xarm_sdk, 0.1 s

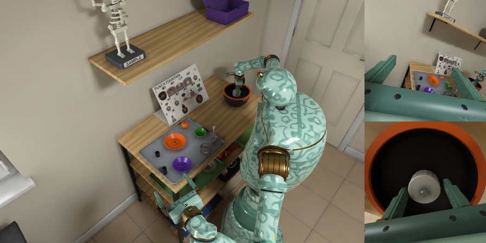R 246 -712 93, 1 0 -100, 21 -98 0, 70. L 382 421 499, 70 -71 -7, -69 -70 16, 110. Base. Camera 182 870 1289, 22 -68 -70, -96 -27 -4
right.set_servo_cartesian([245.7, -712.1, 93.4, -179.9, -0.5, 12.1])
right.set_gripper_position(540)
left.set_servo_cartesian([382.2, 421.3, 498.7, 113.1, -79.7, 22.0])
left.set_gripper_position(850)
base.move(0.0, 0.0, 0.0)

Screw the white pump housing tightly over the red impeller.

right.set_servo_cartesian([245.9, -712.1, 93.0, -180.2, -0.9, 14.1])
left.set_servo_cartesian([382.5, 421.6, 498.5, 113.1, -79.7, 22.0])
base.move(0.0, 0.1, 0.0)
